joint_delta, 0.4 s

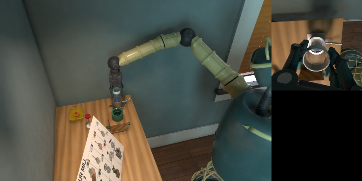R joints 122 23 49 78 125 72 111, 881 -130 131, 0 -1 -100, -95 -32 0, 52. Torso joints 546. Base. Camera 294 883 1099, 31 -71 -64, -92 -40 0

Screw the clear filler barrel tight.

R510494484506513486602490 B500500500
